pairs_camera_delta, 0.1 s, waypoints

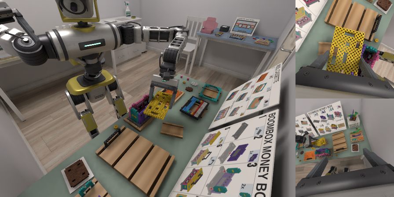R -357 -135 353, 57 80 20, -58 56 -59, 110. L 58 20 621, -19 94 29, -91 -28 31, 89. Base. Camera 1325, 3 -77 -64

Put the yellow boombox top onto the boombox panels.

R: position x=+0 y=+0 z=+0 | L: position x=-62 y=-28 z=+35 rotation rx=-0.1 ry=+6.9 rz=+6.5 grip=-10 | base forward=+0 left=+0 turn_left=+0.0
